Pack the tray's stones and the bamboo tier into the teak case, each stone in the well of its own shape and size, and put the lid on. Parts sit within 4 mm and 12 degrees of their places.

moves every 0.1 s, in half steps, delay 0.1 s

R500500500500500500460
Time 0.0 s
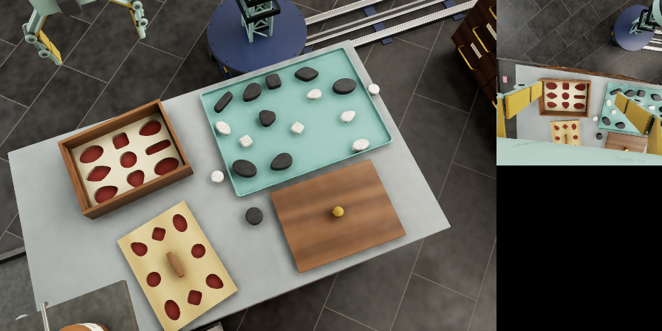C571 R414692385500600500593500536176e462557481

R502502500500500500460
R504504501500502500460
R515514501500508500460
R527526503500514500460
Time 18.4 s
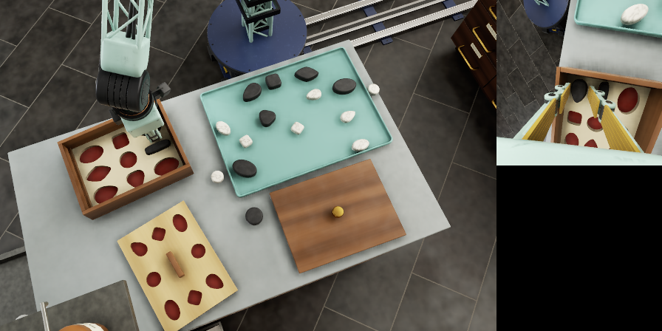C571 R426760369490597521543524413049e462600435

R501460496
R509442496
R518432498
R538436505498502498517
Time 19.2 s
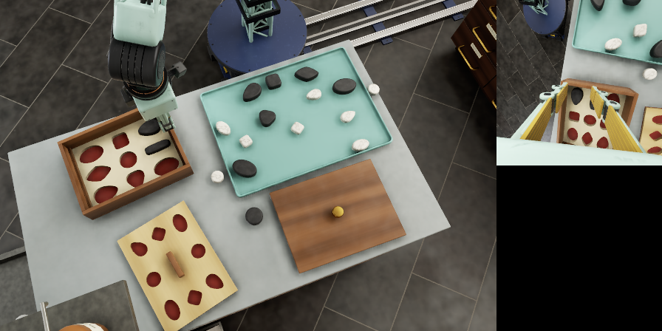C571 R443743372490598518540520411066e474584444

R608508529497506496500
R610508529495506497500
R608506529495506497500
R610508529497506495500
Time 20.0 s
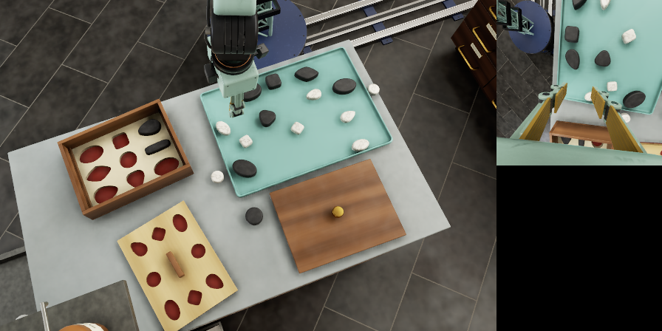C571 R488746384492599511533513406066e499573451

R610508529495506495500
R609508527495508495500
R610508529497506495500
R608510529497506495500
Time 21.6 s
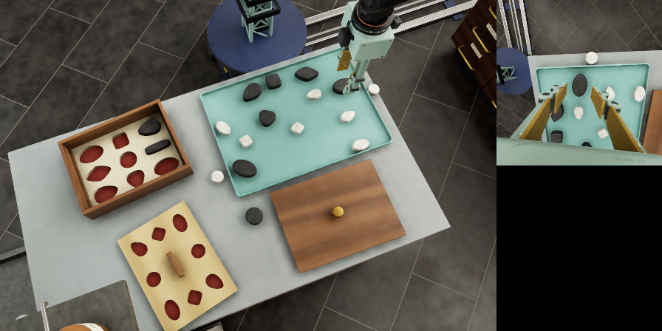C571 R565755404499600500518500402066e544570462

hold
R500500500
hold
hold
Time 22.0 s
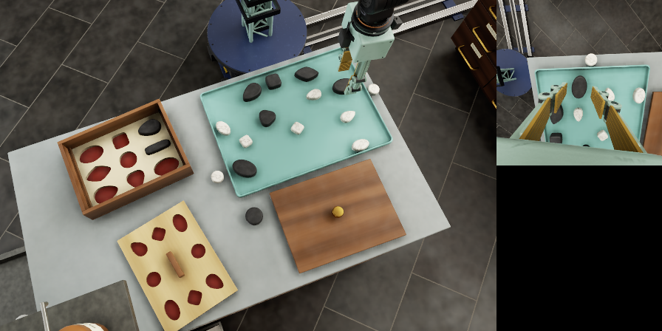C571 R565755404500600500518500402066e544570462

R500506500
R500512500
R500522500
R500528500
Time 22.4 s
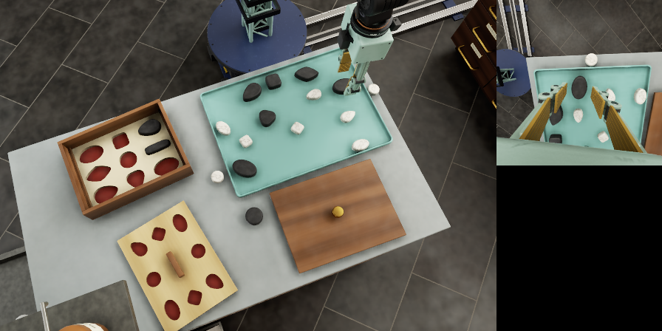C571 R565757404500600500518500402066e544571461

R500528500
R500522500
R500514500
R500508500
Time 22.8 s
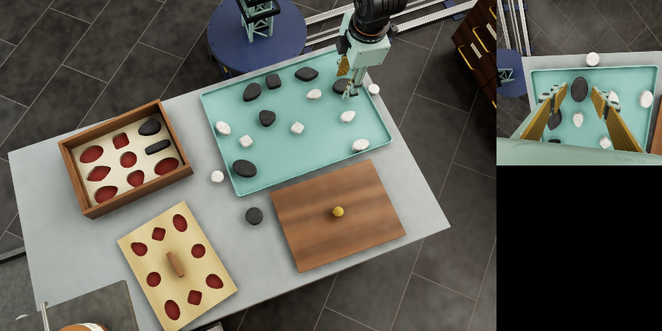C571 R565762404500600500518500402066e545574457

hold
R500500500498500500475
hold
R500500500500500500500
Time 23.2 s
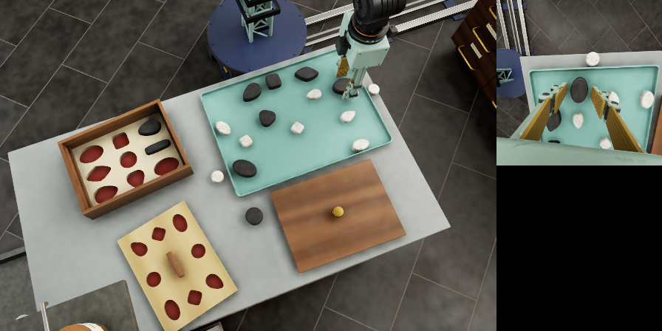C571 R565763404500600500518500402064e545574457

hold
hold
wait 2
R500496500500500500494
R500490500
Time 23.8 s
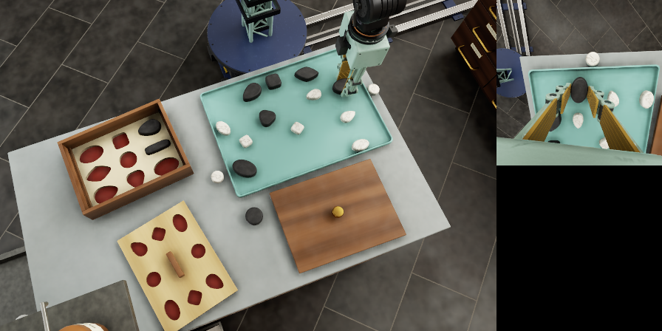C571 R565763404500600500518500402045e545574457

R491478496
R480468490500498500500
R458464482498496498500
R437466472498496498500
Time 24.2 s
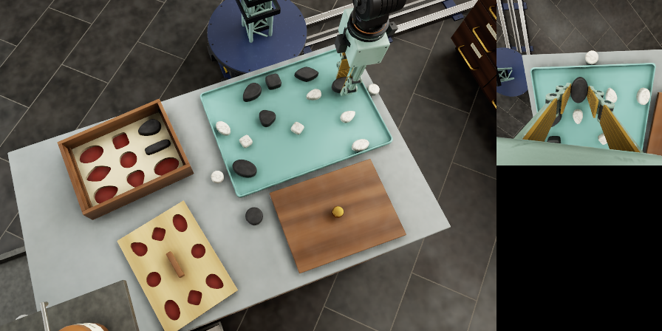C571 R564759403500600500519500402045e543572459

R417474464495496497500
R408482457496496499500
R401488455494494499500
R399488453494494501500
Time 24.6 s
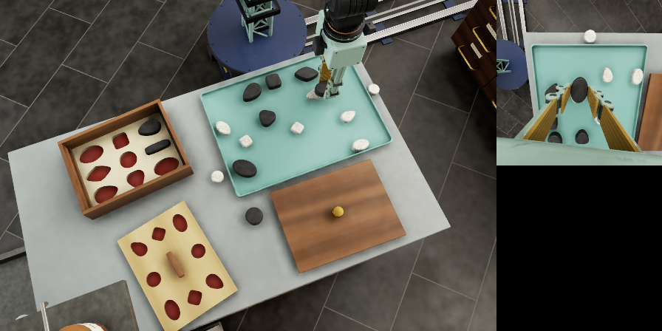C571 R548753396503600497522497403045e531569459

R399488453494494501500
R399488455494496501500
R399488455492494502500
R399490455492494500500
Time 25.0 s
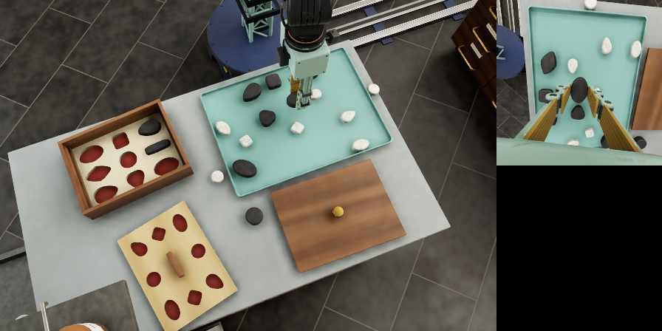C571 R524751385505600494527493404045e513568456

R399490455492494500500
R399488453492496502500
R399488453492496502500
R399490455494494501500
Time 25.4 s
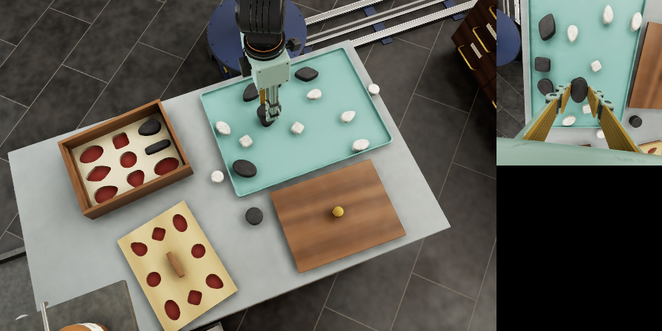C571 R506749377507599490530488405045e502569455

R399490455494494499500
R399490453492496500500
R399488453492496502500
R399488453492494502500
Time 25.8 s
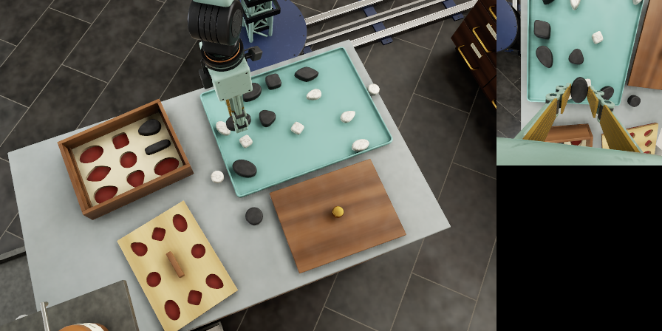C571 R485747367509599487534485407045e488572453

R399488455492494502500
R399490455492496500500
R399490455492496500500
R399490453490494502500
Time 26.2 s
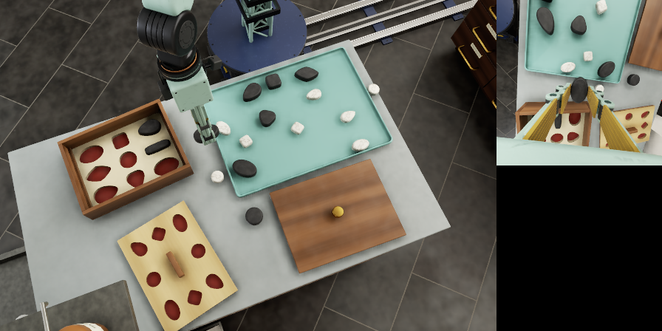C571 R464744358510598483538481409045e475576451

R404492456490494502500
R412492458492496502500
R428496467492498502500
R448500474494498501500
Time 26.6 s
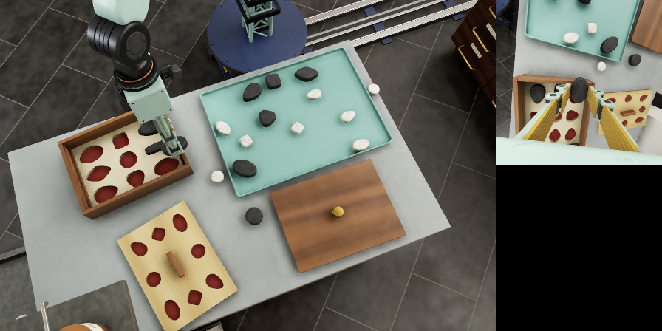C571 R442742348512597479542476412045e461583449

R471502485
R486502493496500501500
hold
hold
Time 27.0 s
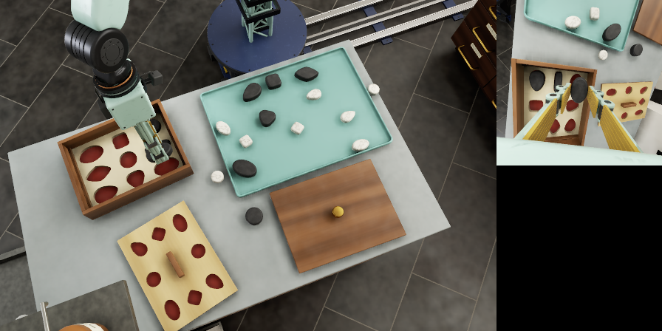C571 R436743345512597477543474413045e459585448

hold
hold
R500506500
R500514500
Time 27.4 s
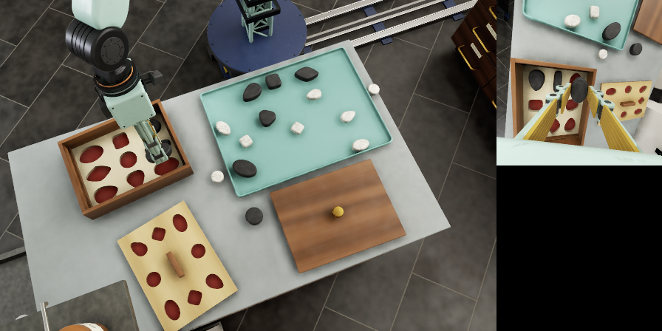C571 R436743345512597477542474413045e459585449

R502534498
R503550495
R503558493
R501552496
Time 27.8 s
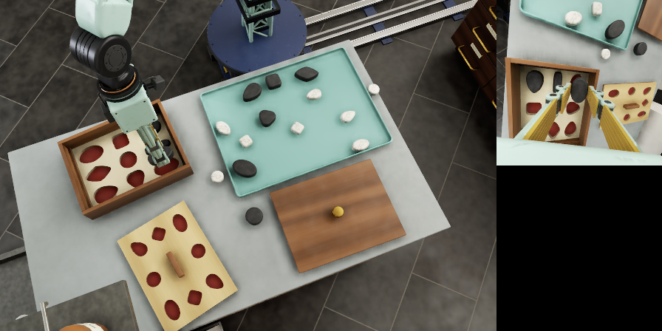C571 R436749344512597477543474413045e458588446

R501536496
R502524498
R502516500
R500514500
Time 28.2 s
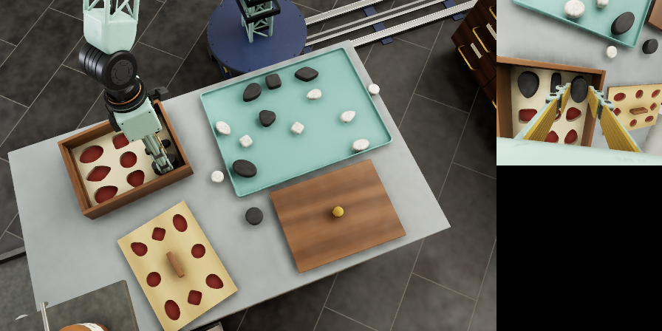C571 R437758344512597477543474413045e457594442

R500508500
R500504500
hold
hold
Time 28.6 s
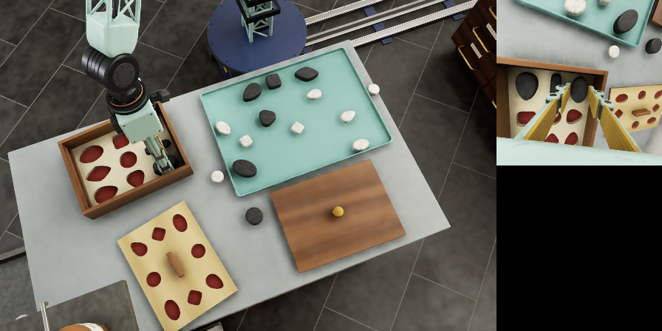C571 R437760344512597477542474413045e457595441

hold
hold
R500500500500500500515
R500500500500500500506
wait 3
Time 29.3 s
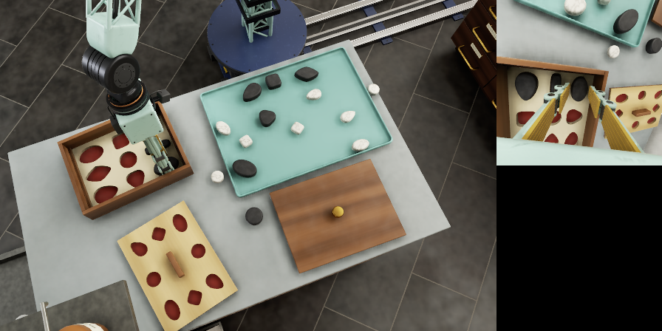C571 R437760344512597477542474413051e457595441

hold
R500496500
R500492500
R498478502
R499458504
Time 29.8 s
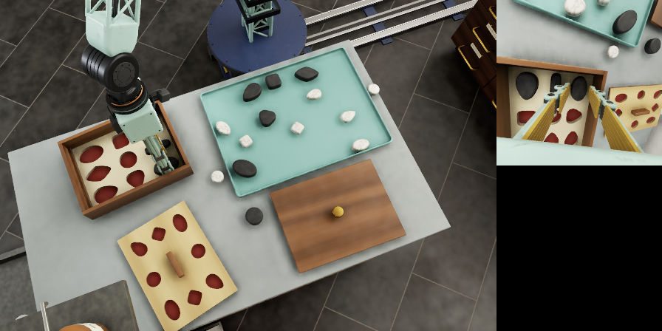C571 R437759344512597477543474413051e457594442

R502440512
R512430520502500502500
R529438531504500501511
R547458544506502501500
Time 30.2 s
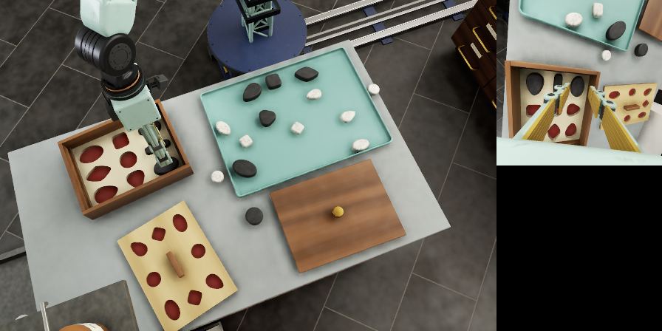C571 R439745348511597477542474413052e461584449

R564484556509502502500
R578500564509502502500
R587508570511502502500
R590512574511504502500
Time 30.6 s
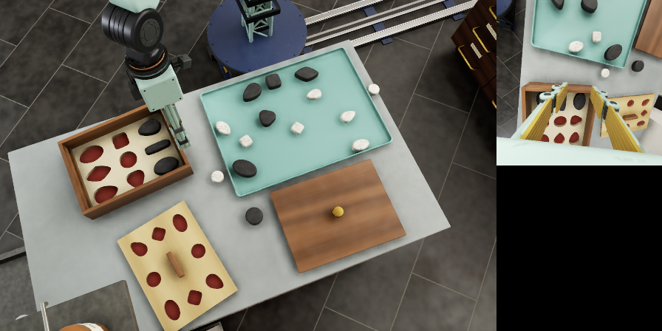C571 R454744360509598481541479411062e471575454

R590514574511504504500
R590514574513502502500
R590514572513502502500
R588512572513502502500
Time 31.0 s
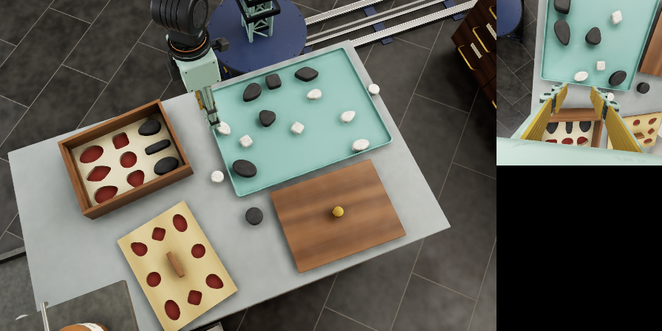C571 R473747376506599486539485409062e482569457

R590512574513504502500
R590512572511504502500
R590514574511504502500
R588514574511502502500
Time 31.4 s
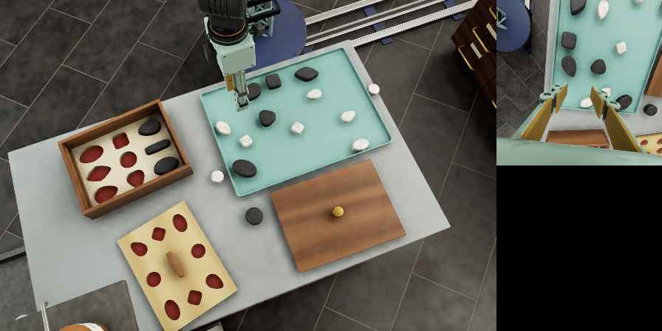C571 R492749391502600491536491407062e495565460

R585514571513502502500
R583516567513502502500
R570518555510504500500
R553520542508502500500
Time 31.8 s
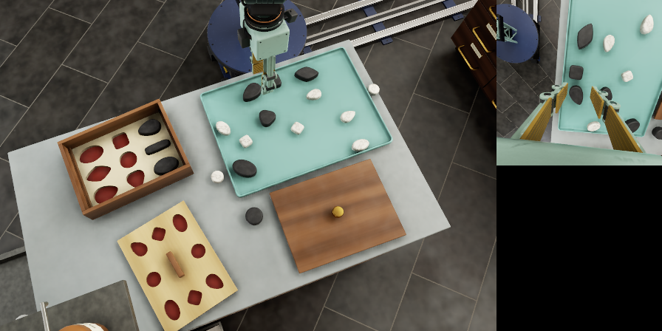C571 R507752403500600496535497406062e504563462

R532518528508502498500
R517514513
R505508505
hold
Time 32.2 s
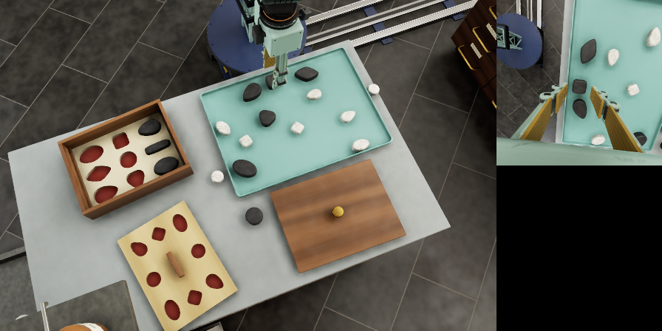C571 R513755409499600500534500406062e510564461

hold
hold
hold
R502504500
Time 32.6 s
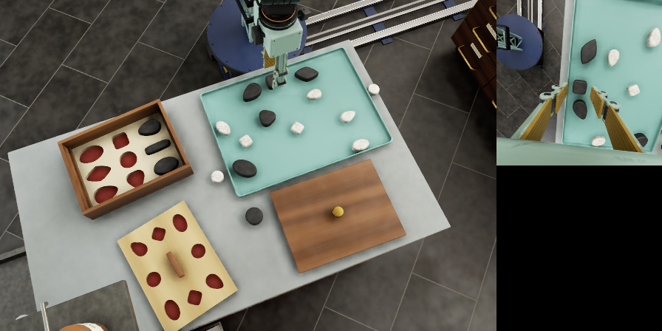C571 R513755409500600500534500406062e510565460

R502510500
R500520500
R500528500500502500500
R500528500
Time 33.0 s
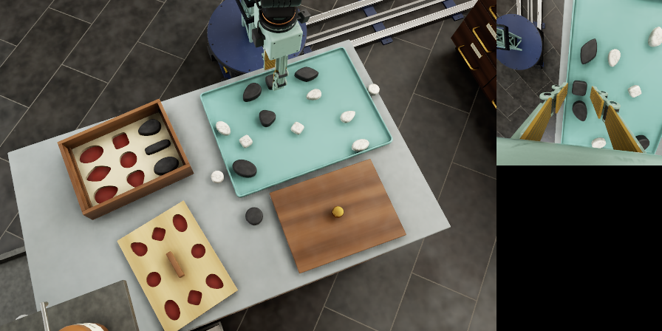C571 R513758409500600500534500406062e510566459

R500524500
R500514500
hold
R500502500
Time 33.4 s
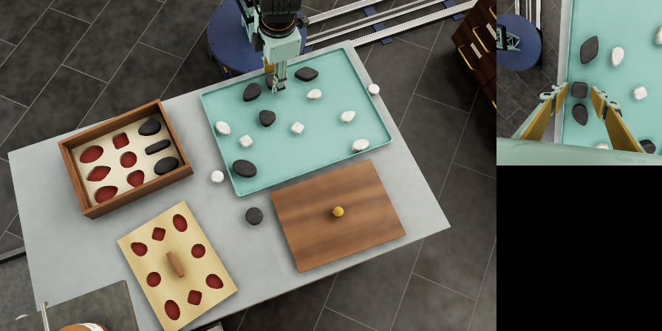C571 R513763409500600500533500406062e510569455

R500500500500500500474
hold
R500500500
hold
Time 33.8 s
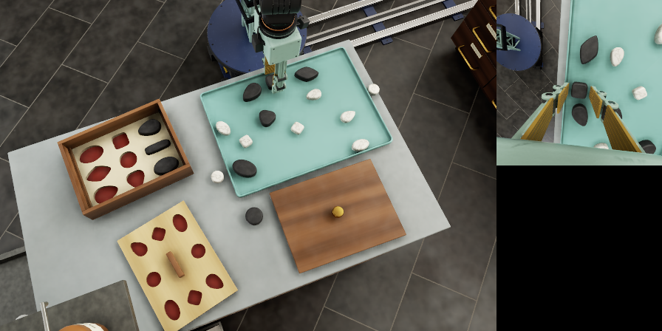C571 R513763409500600500533500406044e510569455

hold
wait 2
R500496500500500500494
R500490500
R498472500
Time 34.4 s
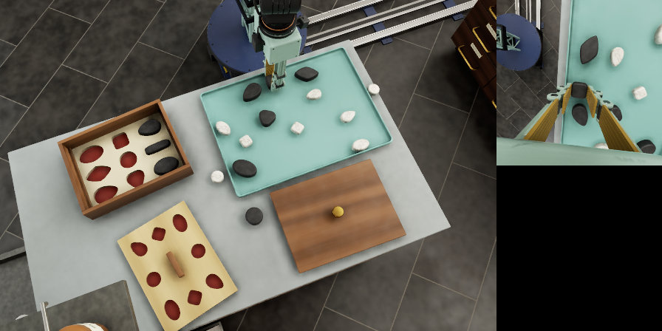C571 R513762409500600500533500405041e510569455

R496454499
R487438495
R473436487502498502500
R453448477505498503500
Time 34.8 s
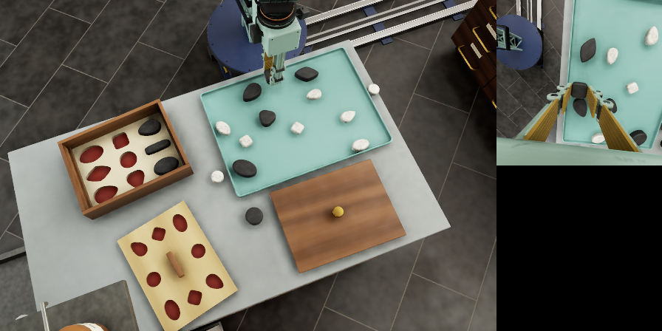C571 R510750407500600500533500406041e508562463

R433464469507498503500
R416482458507498503500
R405492456505498503500
R401496453505498505500
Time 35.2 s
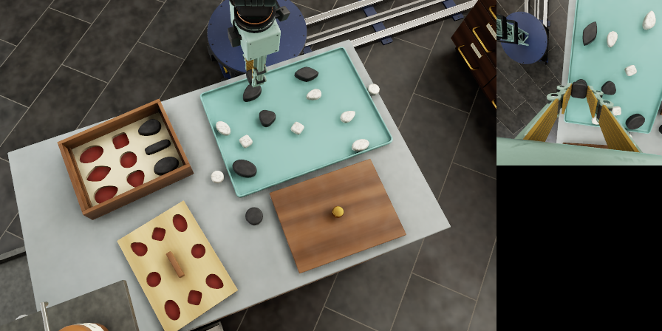C571 R497745401500600504535504406041e501562463

R401498453504496507500
R400498451504496507500
R401498453504496507500
R401496453505496507500
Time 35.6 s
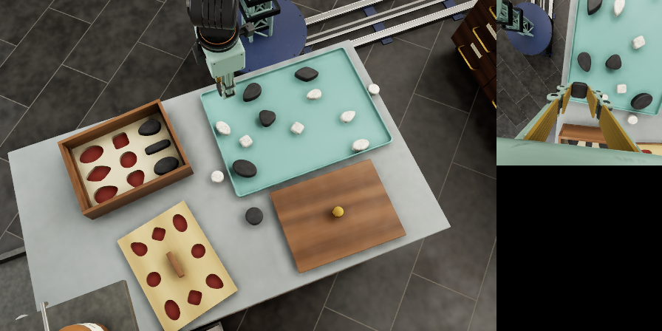C571 R473744390498600509537509408041e487569456

R401496453505498507500
R401498453505498507500
R401498453504496507500
R401498453504496507500
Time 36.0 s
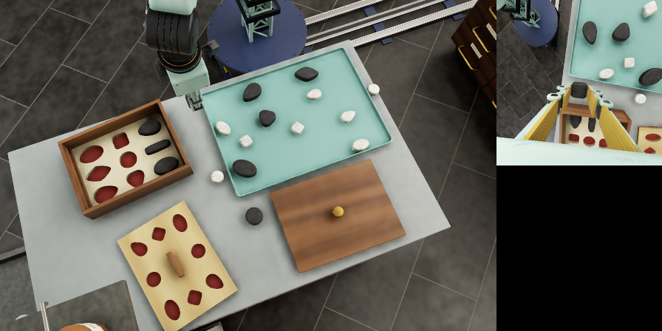C571 R455743381496599514538514409041e479575452

R401498453504496507500
R401500453503496505500
R401500453503496505500
R401498453505496507500
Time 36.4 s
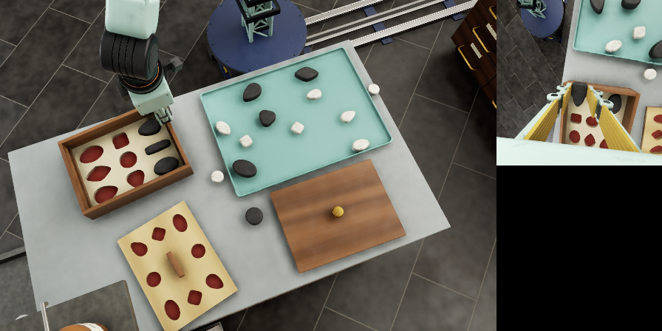C571 R435743372494598518540519410041e469584446

R401498453505496507500
R405500454504496507500
R414502458503496505500
R430504467
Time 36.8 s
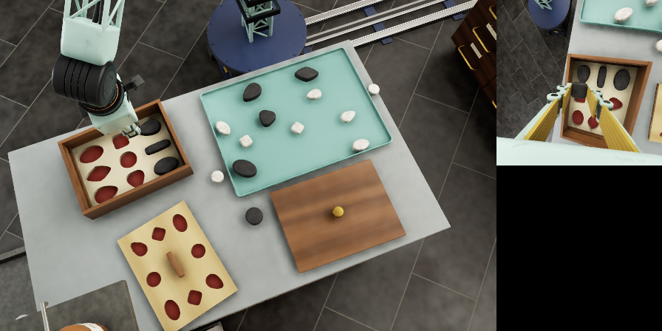C571 R413742361491597522542524413041e456600437

R448508476501498506500
R471508485
R488504490
R497502496
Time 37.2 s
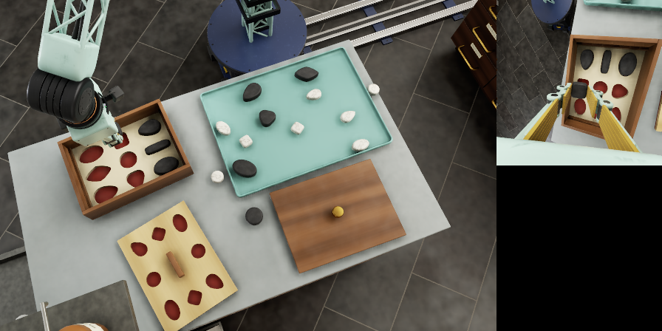C571 R405743358490597523542526413041e453605435

R500502500500498502500
R500502500
R500500500
R500500500
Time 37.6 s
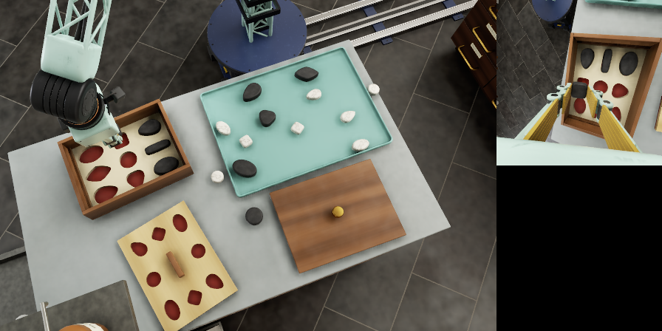C571 R405743357488597523543526414041e453606435

R500506500
R500514502
R498534502
R497550505
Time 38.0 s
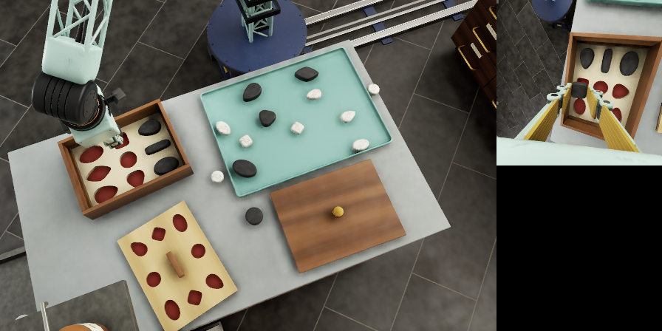C571 R405745358489597523543526414041e453606434

R497558505
R499550504
R499536504
R498524502
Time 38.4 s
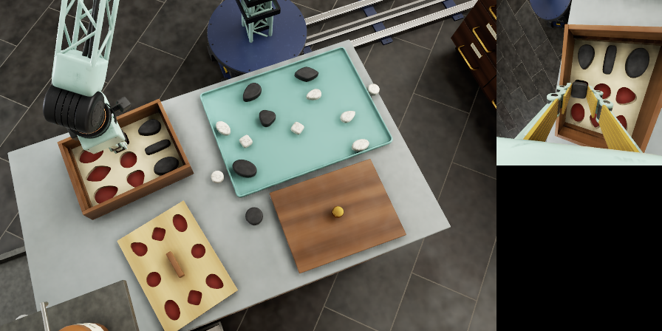C571 R405756359489596524543527414041e451612432

R500516502
R500514502
R500510502
R500504500
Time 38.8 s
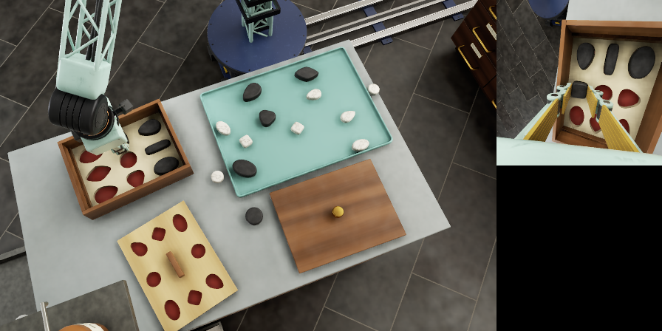C571 R405760359488597523543526413041e451613431

hold
R500500500
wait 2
R500500500500500500514
R500500500500500500506
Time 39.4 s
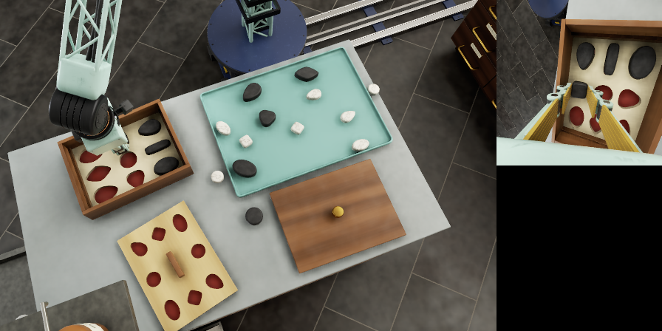C571 R405760359489597523543526413041e451614431

hold
hold
hold
hold
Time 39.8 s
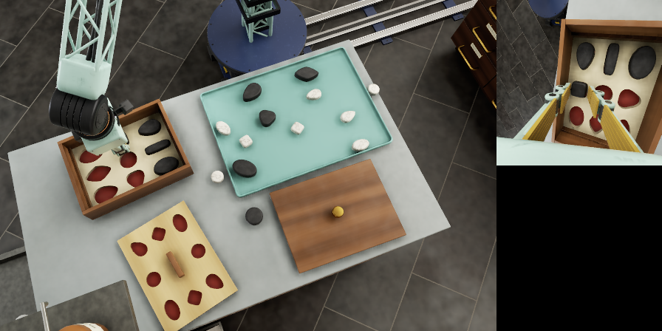C571 R405760359489597523543526413047e451614431

R500498500
R500494498
R502480498
R504462497
R513446493498502500500
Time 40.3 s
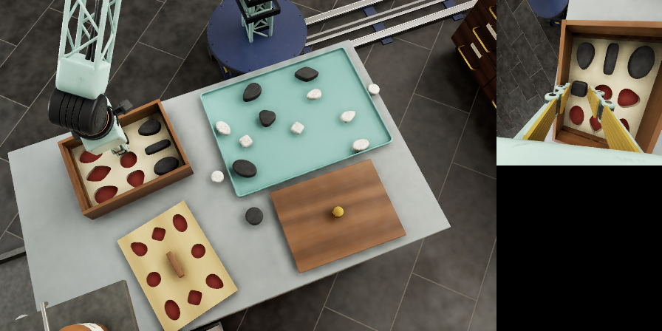C571 R405759359489597523543526413047e451613431

R526438489498506500500
R546446487496510501519
R568462482494516501500
R588478480494520501500
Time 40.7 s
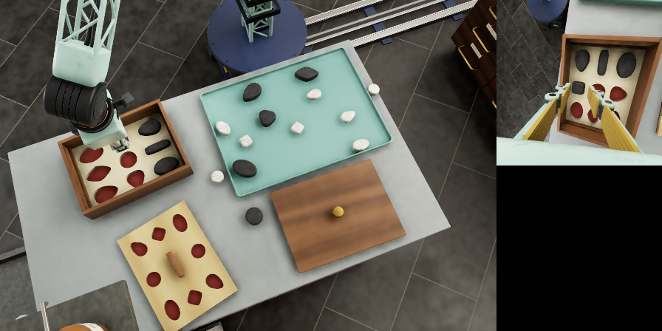C571 R410747357489597521539524411047e455605434

R602492478492522500500
R606498479492524500500
R608498478492526500500
R609500476491526498500
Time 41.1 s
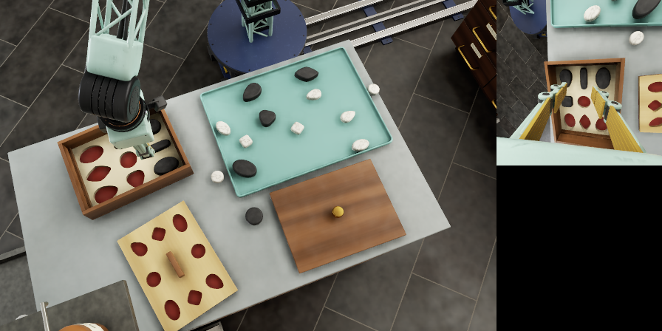C571 R433745352490598517522518404066e469599434

R610500478491524498500
R608500478489524496500
R609502476489526496500
R608500478491526496500
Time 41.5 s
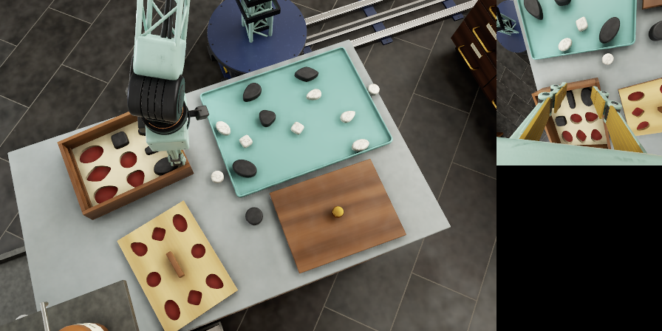C571 R453745348493599512507513401066e478596434

R607498476491526496500
R606502479491524496500
R604504479491524494500
R594514481491524494500
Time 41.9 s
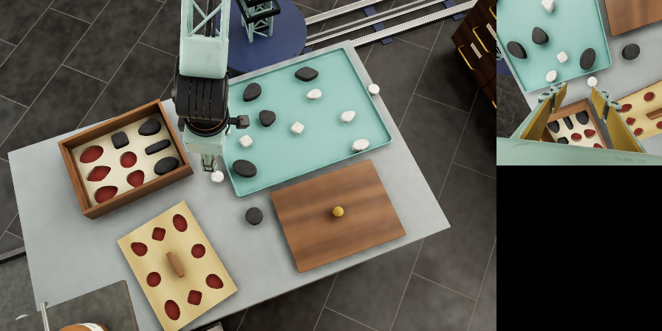C571 R475745343495600507488507401066e490594434

R576526483491524494500
R555538489493522495500
R531544494495518495500
R514536497495512495500
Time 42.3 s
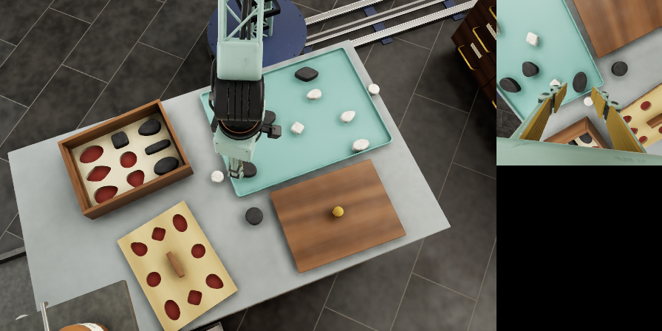C571 R492751340498600502470501405066e498596432

R504522499
R500510500497502496500
R500506500
hold
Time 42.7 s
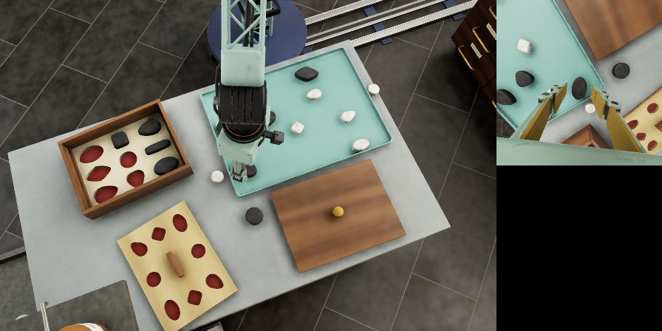C571 R493755339500600500466500406066e498596431

hold
R500504500
R498510500
R500522500
